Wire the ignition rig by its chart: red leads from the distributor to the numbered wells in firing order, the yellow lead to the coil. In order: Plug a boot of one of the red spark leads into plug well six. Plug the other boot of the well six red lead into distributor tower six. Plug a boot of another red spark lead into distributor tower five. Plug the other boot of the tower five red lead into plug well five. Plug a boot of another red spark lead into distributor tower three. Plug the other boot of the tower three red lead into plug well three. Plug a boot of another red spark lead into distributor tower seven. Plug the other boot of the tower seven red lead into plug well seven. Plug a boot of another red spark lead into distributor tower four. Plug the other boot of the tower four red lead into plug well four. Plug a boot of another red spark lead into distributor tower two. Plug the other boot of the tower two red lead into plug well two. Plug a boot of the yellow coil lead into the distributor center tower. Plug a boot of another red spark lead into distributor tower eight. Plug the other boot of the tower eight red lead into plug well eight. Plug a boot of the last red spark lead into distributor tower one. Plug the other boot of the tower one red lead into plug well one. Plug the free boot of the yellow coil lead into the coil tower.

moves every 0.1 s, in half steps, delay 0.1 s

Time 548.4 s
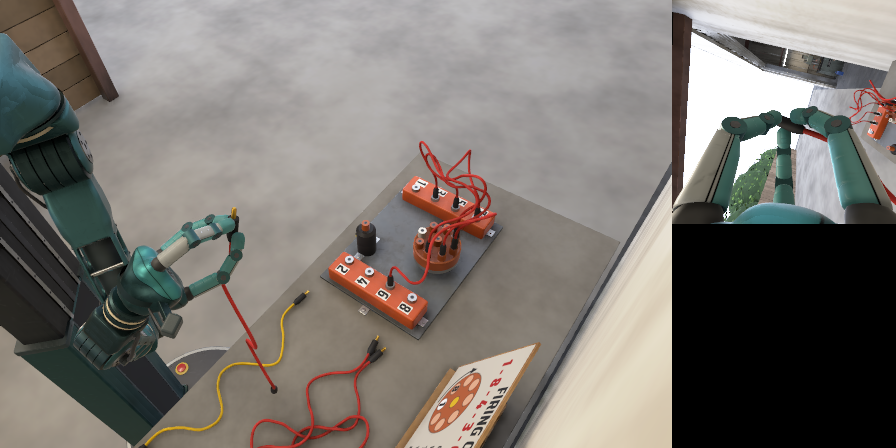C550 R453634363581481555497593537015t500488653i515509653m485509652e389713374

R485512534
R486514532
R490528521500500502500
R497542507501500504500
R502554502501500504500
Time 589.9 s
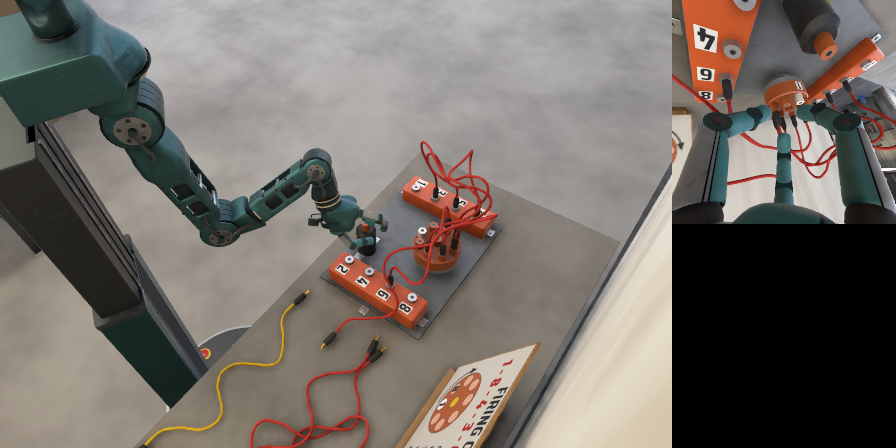C550 R505747448564576512546449573037t500474653i523513653m477513653e417721440

R445530402464484532500
R443528400467488536500
R443528402466492538500
R443524404468496541500
R442522408469500545500
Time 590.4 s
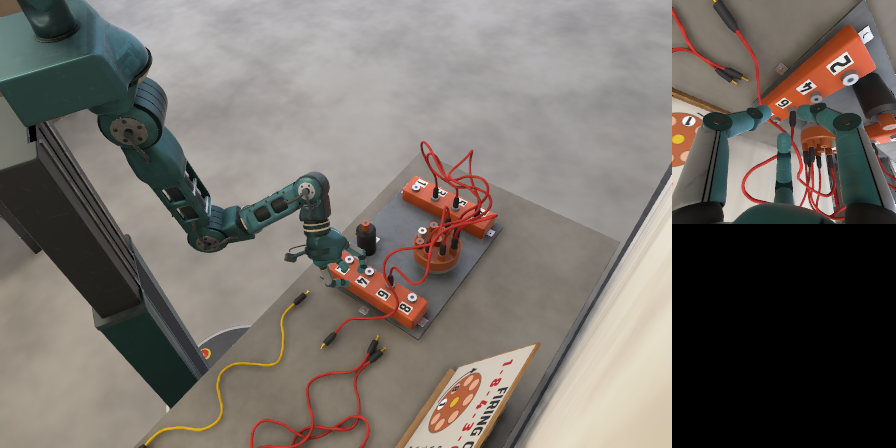C550 R489755422539592494542489590037t500474653i523513653m477513653e412722437

R442516410471502547500
R443512414473504548500
R449520425477508545500
R460534444485512538500
R476546467491516525500
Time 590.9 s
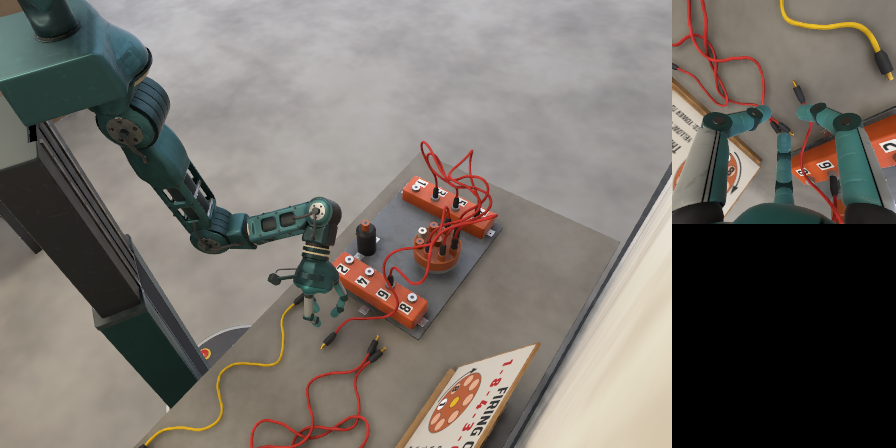C550 R473760399499596471540527588037t500474653i523513653m477513653e415721435

R490550486495516513500
R496538497499512506500
R500522500500506502500
hold
R500502500
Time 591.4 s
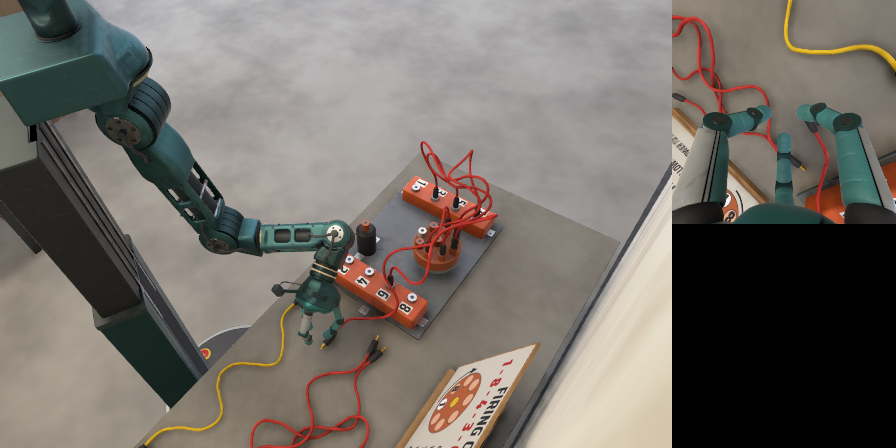C550 R469770394483593468545536582037t500474653i523513653m477513653e421720434

hold
hold
R500500500
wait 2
R508506514498496502500
R517512530498492502500
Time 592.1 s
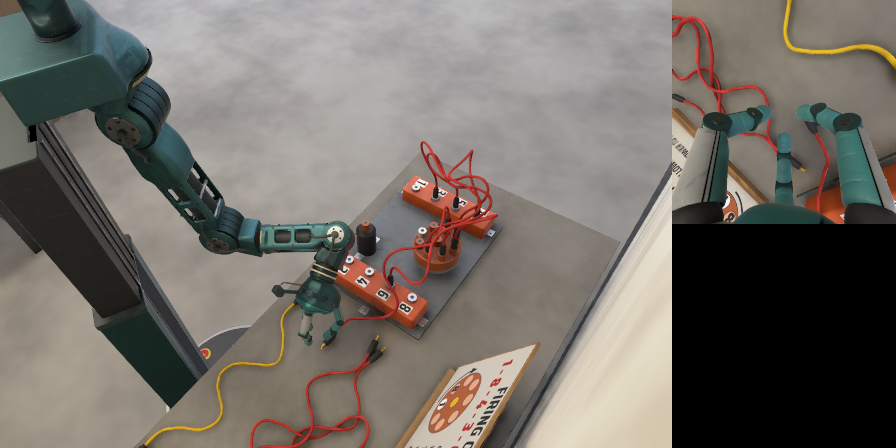C550 R469770394483593468545536582037t500474653i523513653m477513653e421720434

R525514541497488504500
R525514541495488503500
R522514537496488501500
R515512529498490502500
R511506518
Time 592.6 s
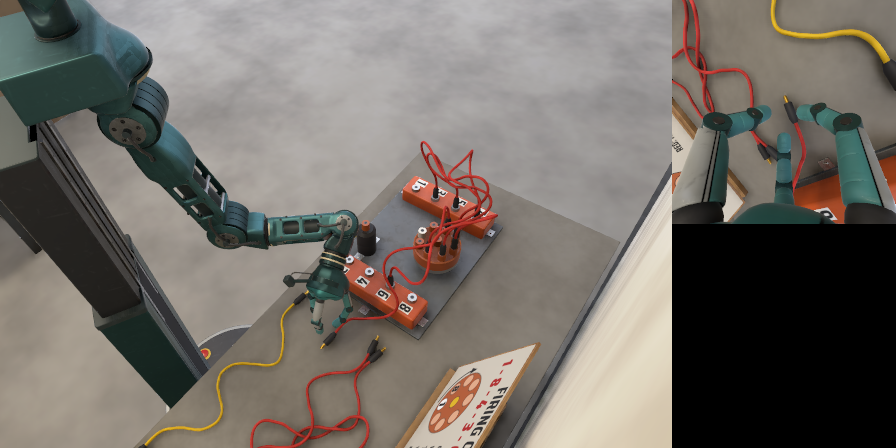C550 R474774404485591463535540584037t500474653i523513653m477513653e424719437

R506502509500498500500
R503502505
hold
hold
hold
R502516490t500502499i497498499m503498499
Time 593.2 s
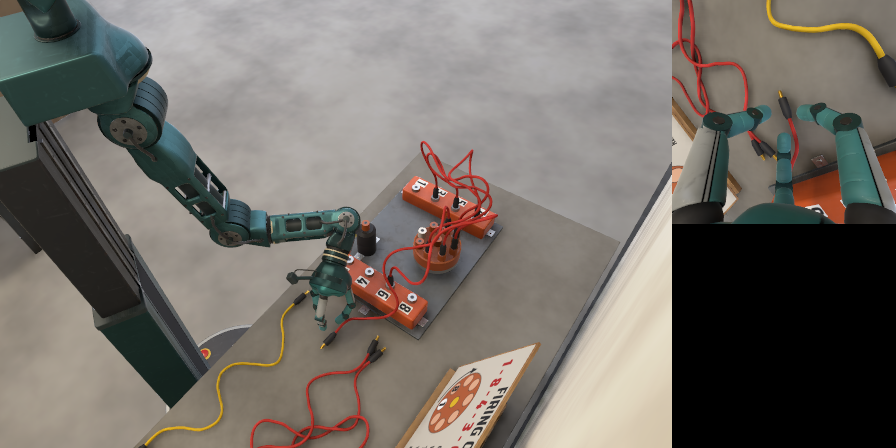C550 R476775406485591462534541585037t500474653i523513653m477513653e425719438

R504530480502498498500t500507497i490494496m510494496
R504532478t500502500i496498499m504498499
R501526482t500507498i491495496m509495496
R502516488t500498501i501501501m499501501
R501510494t500498501i504502502m496502502
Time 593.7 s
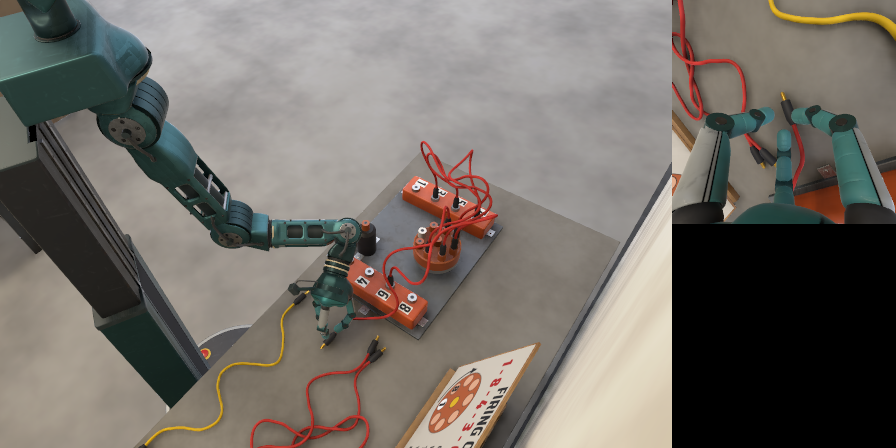C550 R476781402486592463533540586023t500478651i516509651m484509651e426719437

hold
hold
hold
R497516495502500498500
R496530491
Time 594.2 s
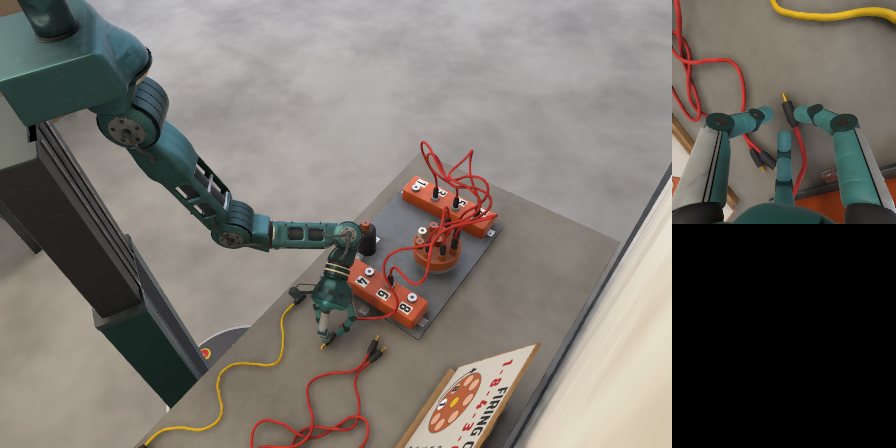C550 R477782401486592463533540586030t500477652i520511652m480511652e427719437

R494530491
R497520495
R498510498
hold
R500500500
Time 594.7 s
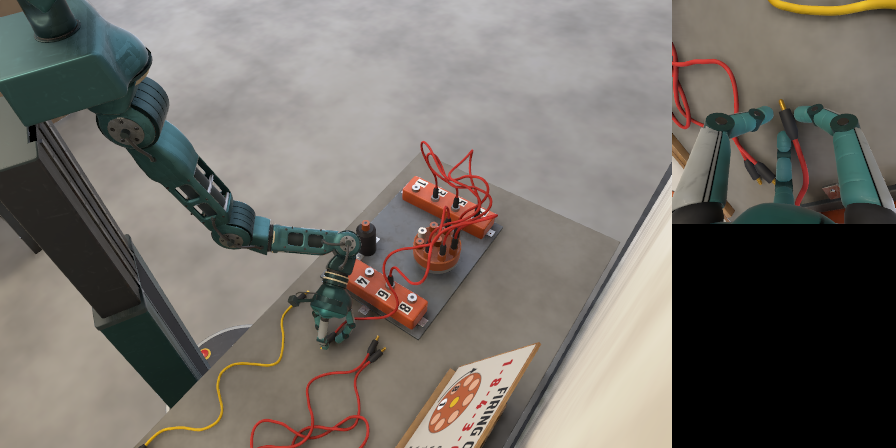C550 R476788399486592464533539586030t500476652i520512652m480512652e427718436

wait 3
Rt500511500i487492497m513492497
Ri481489490m519489490
Ri481489489m519489489
Ri482489488m518489488
Rt500503500i482490488m518490488
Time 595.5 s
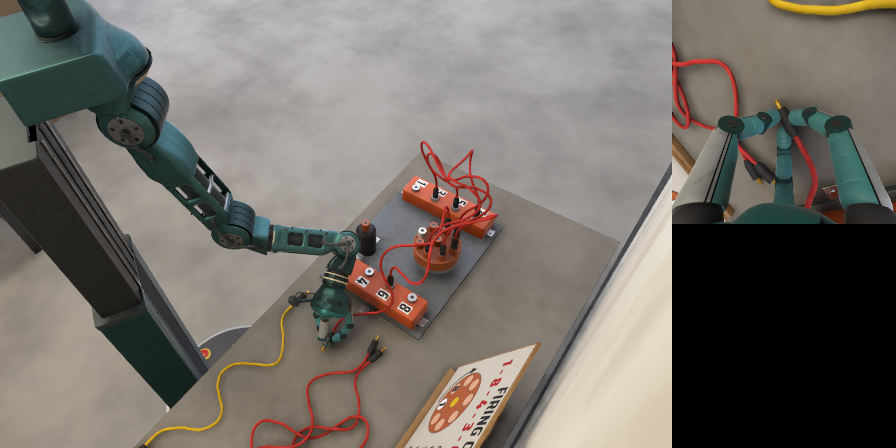C550 R475788399486592464533539586012t500486652i513507650m488507650e427718436

Rt500505500i482490488m518490488
Rt500506500
Rt500507499
Rt500507497
hold
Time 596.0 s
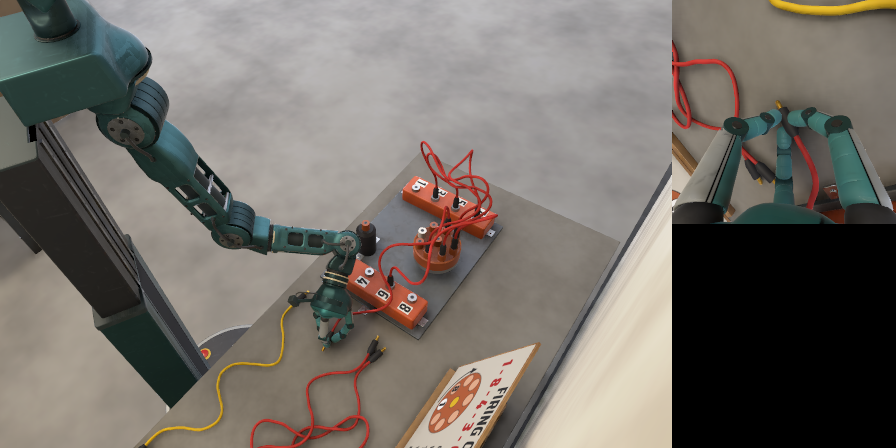C550 R476788399486592464533539586011t500488654i512507650m488507649e427718436

hold
hold
R500500500
R500496500
R500490500500500500500
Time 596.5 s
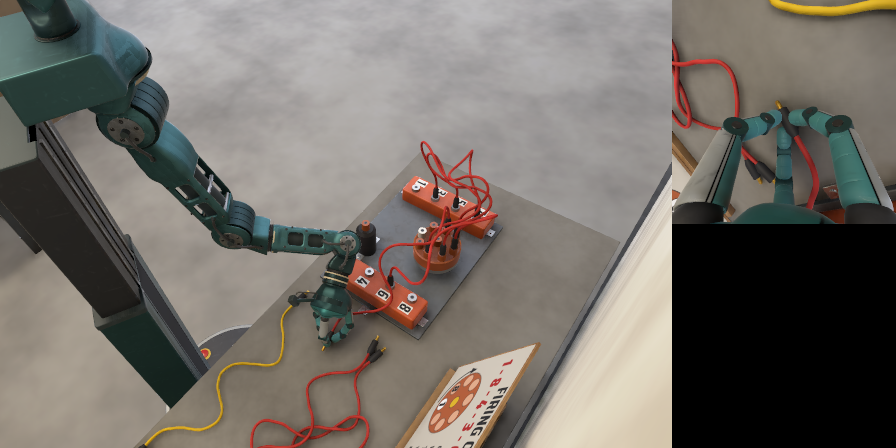C550 R476788399486592464533539586011t500488654i514508650m488507649e427718436

R500482500
R500478500t500500498
R500480500t500499497
R498482500t500500496
hold
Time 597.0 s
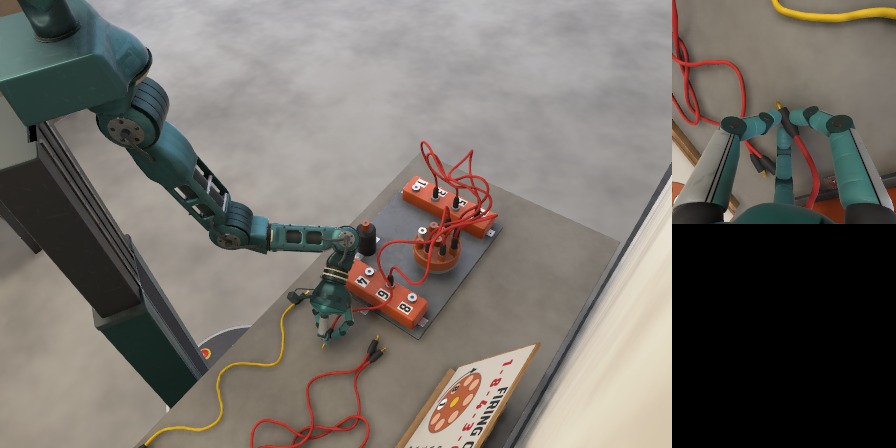C550 R476783399486592464533539586013t500487652i514508650m488507649e426719436

Rt500503499
Rt500503502
R502500500
hold
Rt500499501
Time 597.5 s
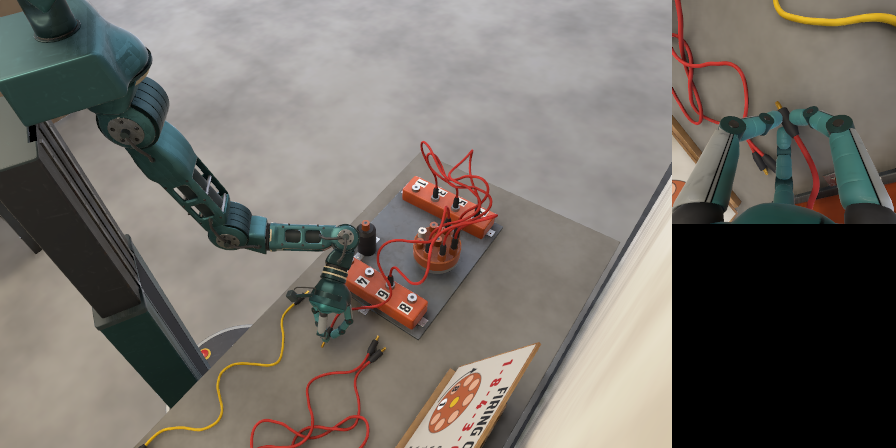C550 R475782399486592464533539586012t500489652i514508651m488507649e425719436

Rt500498501
R500498502t500497501
R502492502503502494500
R503486505507506487500
R504476509510508479500
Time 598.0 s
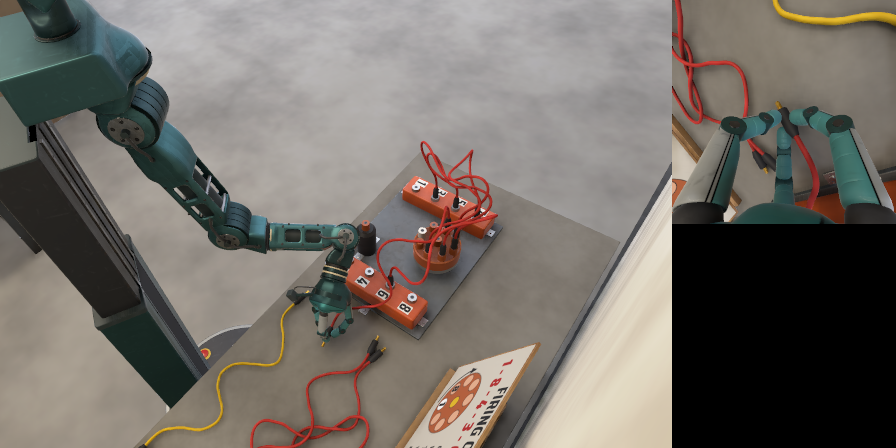C550 R476781400487593464534538586013t500487653i514508651m488507649e425719436

R508468512513510476500
R509462516518510471500
R512456521522508468500
R518450526529508465500
R521446530531506465500
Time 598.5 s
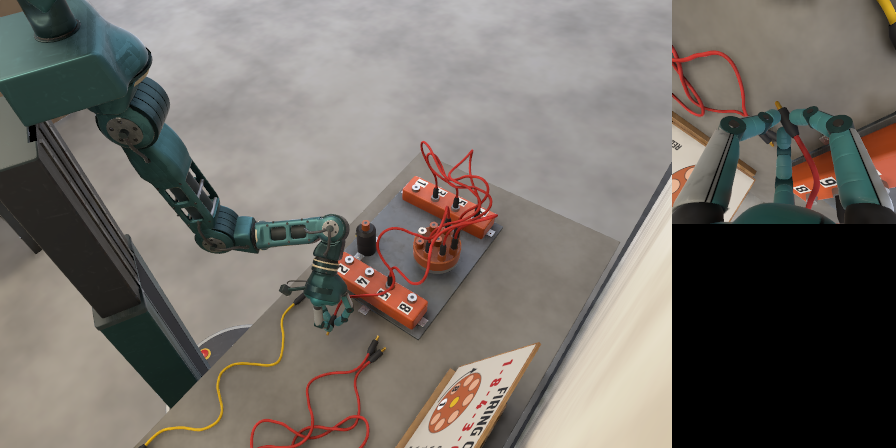C550 R479773404508597478548516587013t500486653i514508651m488507649e417721435

R524442535533502465500
R526442537535500468500
R529448542536496470500
R532458549538490472500
R536472556539486477500
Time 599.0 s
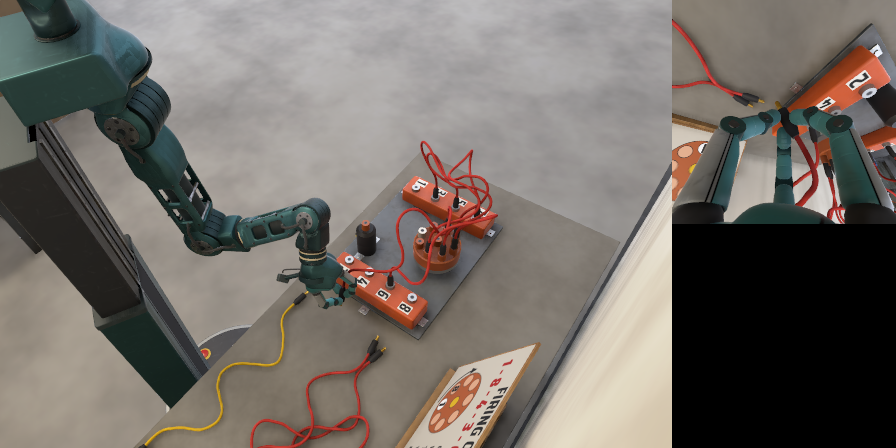C550 R486758414537593507548475584013t500486653i514508651m488507649e412722435

R538484560540482483500
R539494562537480487500
R540500560530480489500
R535514551520484493500
R529528540513486498500
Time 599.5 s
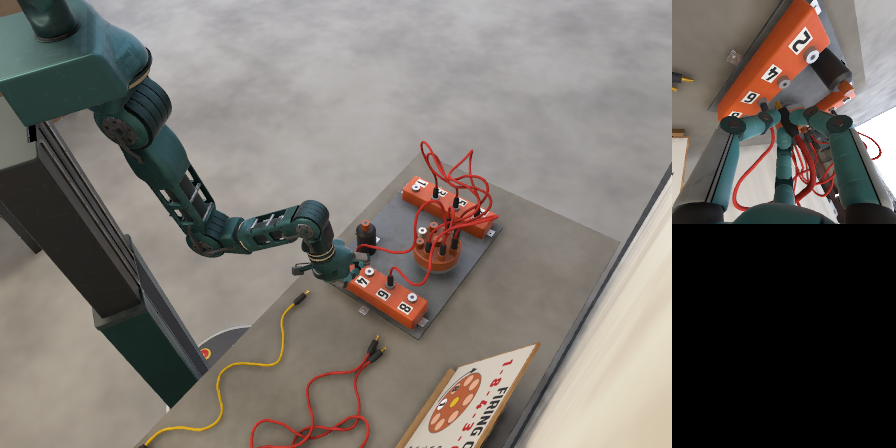C550 R496754431546578542529442576013t500486653i514508651m488507649e414721433

R521534528506490501500
R515530515502494500500
R511520508502496500500
R505512505
hold
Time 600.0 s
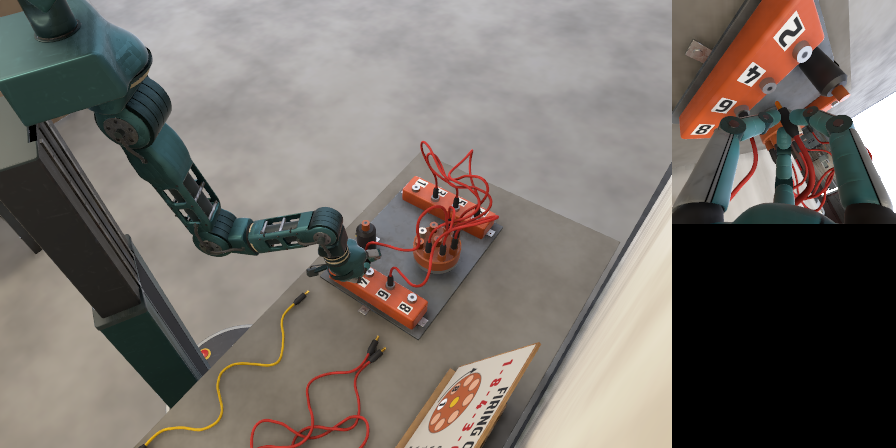C550 R501761438542575551523437574013t500486653i514508651m488507649e418721433

hold
hold
hold
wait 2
R502516500499502504500
R502530500499502506500
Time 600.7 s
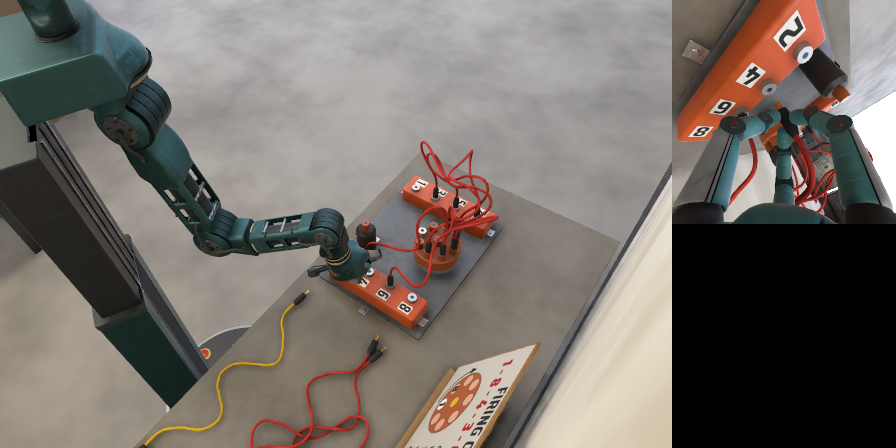C550 R502762438542575551522437574013t500486653i514508651m488507649e418721433

R502528500
R502516500
R500510500
R498508500
R500508500
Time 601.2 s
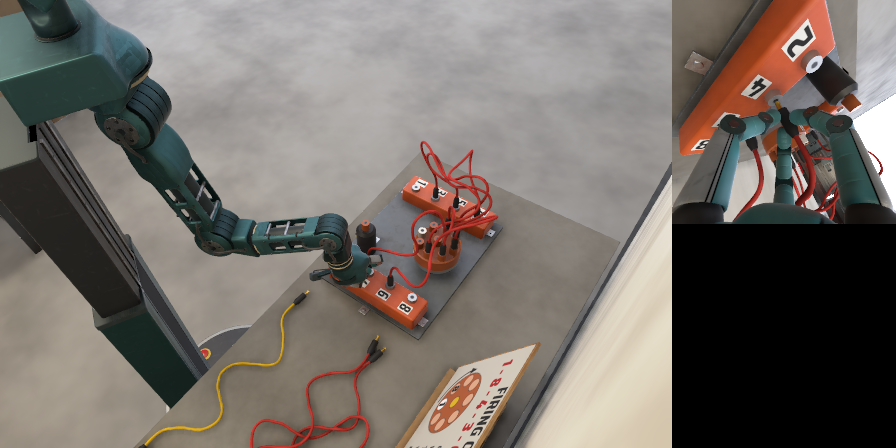C550 R502767438540576551525438574013t500486653i514508651m488507649e418721433

R500510500
R500510500
R500510500
R500512500
R500512500
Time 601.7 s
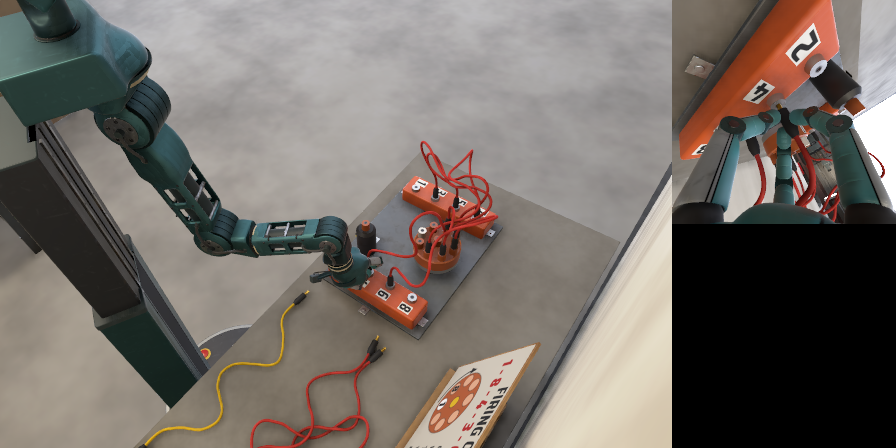C550 R502769438541576551524438574013t500486653i514508651m488507649e418721433

hold
Rt500503499
Rt500505498
Rt500506498
Rt500504498i484491491m514492491
Rt500501500i494497498m505497498
Rt500498500i501500500m499500500
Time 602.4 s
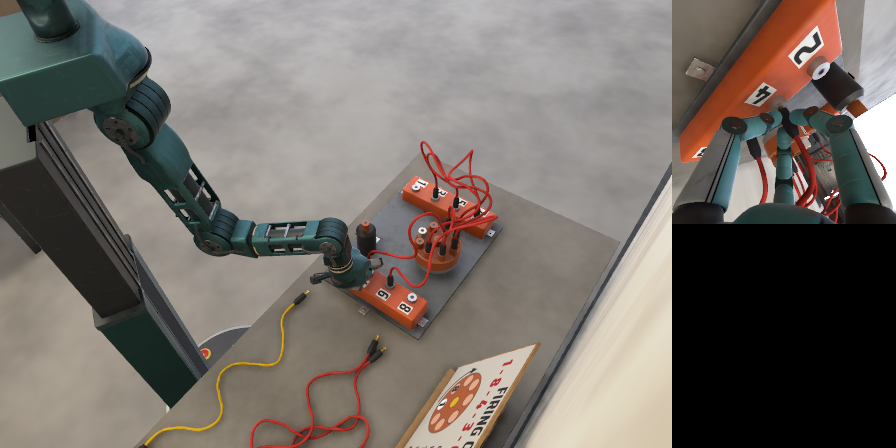C550 R502770438541576551525438574012t500488653i515508651m488507649e418721433

Rt500497500
Rt500497500i501501500m499501500
Rt500497500i501501500m499501500
Rt500497500i502501500m498501500
hold
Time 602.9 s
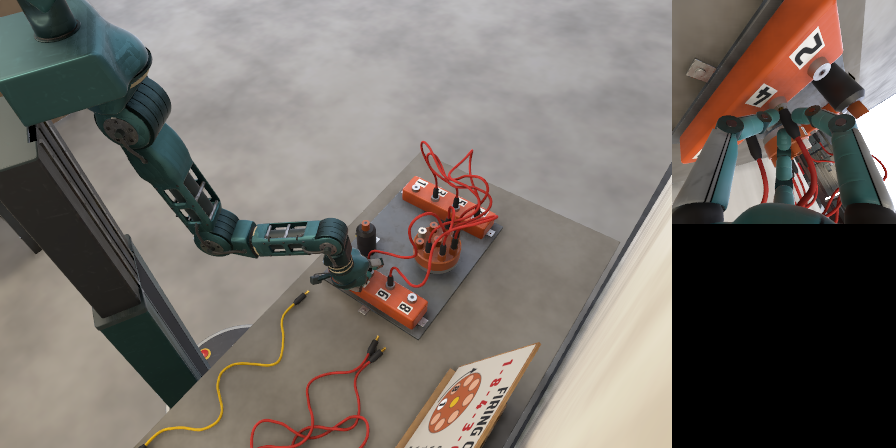C550 R502771438540576551525438574019t500484653i517510651m485509650e418721433

R500500502500502500500
R498494502503508505500i499499500
R498488502506516511500t500496500m499501501
R500486500508520514500
R500486502510520514500
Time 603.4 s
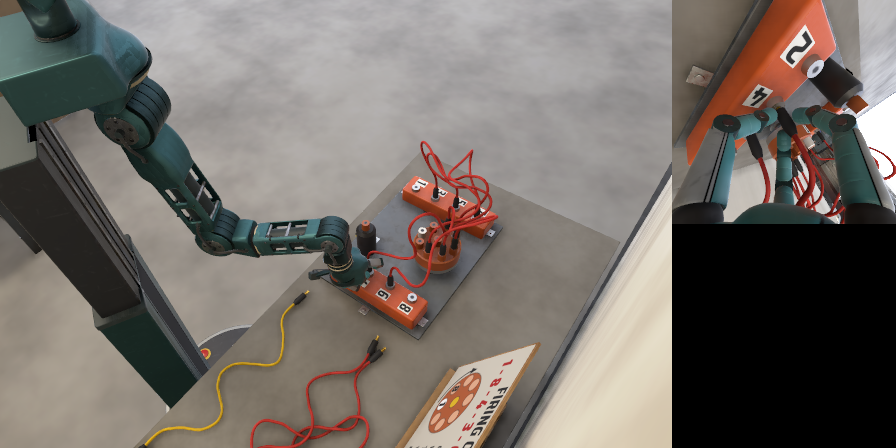C550 R501769438540577549534437570023t500480653i517510651m483510650e419721433

R498486502510518514500i500500501m499500501
R498488502508518514500
R500492500504512509500t500501500i501500501
Rm500500501
hold
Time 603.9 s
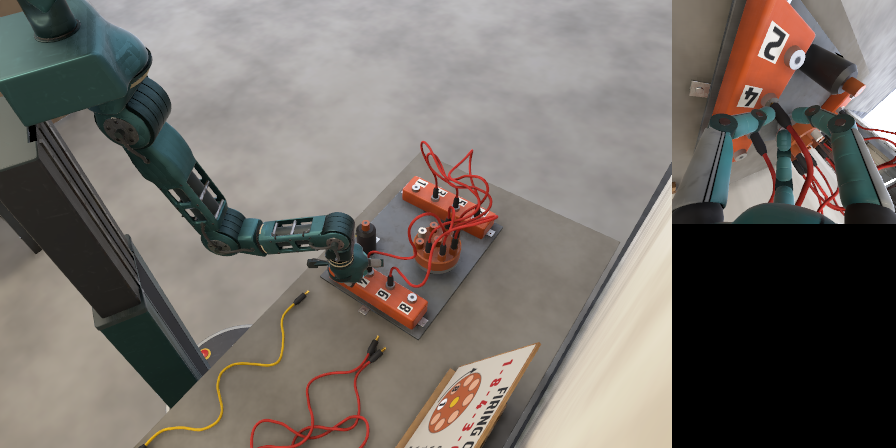C550 R501766439540578548549437560025t500479653i517510652m482510652e423720433

hold
Ri491495500m509495500
Ri481489489m519489489
Ri481489489m519489489
Ri482489488m518489488
Ri482490488m518490488
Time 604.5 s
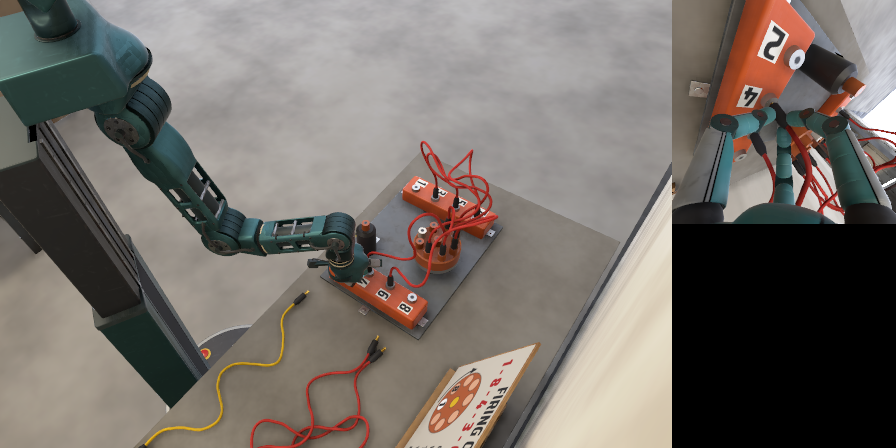C550 R501767439540578549549437560014t500479653i511506650m489506650e423720433

hold
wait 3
R500504502
R501510504
R501516504
R501522504
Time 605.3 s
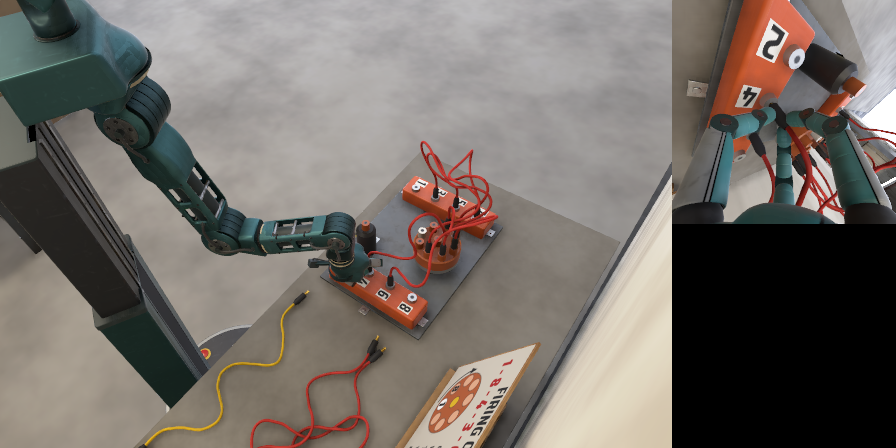C550 R502767439540578549549437560014t500479653i510506650m489506650e423720433

R501528504
R501532504
R501526504
R500522502
R498512500
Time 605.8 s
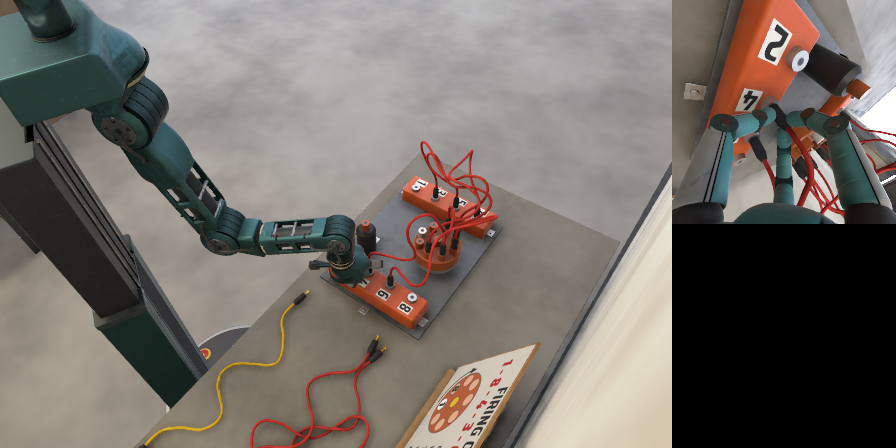C550 R502769440541577549548436560014t500480653i511506649m489506649e423719433

R496502499
R496498497
R494496497
R494496497
hold
